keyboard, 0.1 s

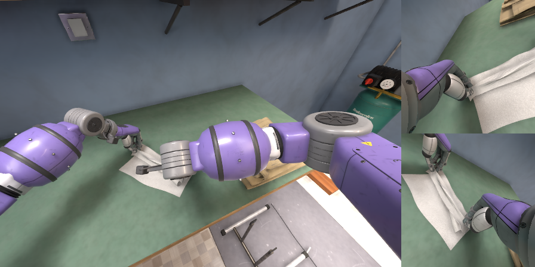R -65 455 302, -2 100 -3, -1 3 100, 0, tips 15 49 121, 21 54 126, 3 54 126, -13 48 122. L -254 462 419, -2 100 -4, -42 -4 -91, 0, tips 17 -44 123, 22 -58 126, 4 -58 125, -12 -53 121. Base. Head -5 42. Camera 497, 0 67 74, 100 0 0

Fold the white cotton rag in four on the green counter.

R> d1 r5 w1 L> d2 r3 w2
